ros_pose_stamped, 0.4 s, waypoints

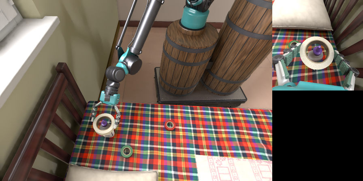R 789 666 144, 26 73 -64, 94 -33 0, 107. Camera 623 991 851, 0 -60 -80, -100 2 -2
pose: {position: {x: 0.7887, y: 0.6661, z: 0.1442}, orientation: {x: -0.739, y: -0.522, z: -0.347, w: 0.245}}
gripper: {position: 0.1074}

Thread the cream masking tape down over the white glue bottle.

pose: {position: {x: 0.7888, y: 0.6658, z: 0.0720}, orientation: {x: -0.739, y: -0.525, z: -0.345, w: 0.244}}
gripper: {position: 0.0960}
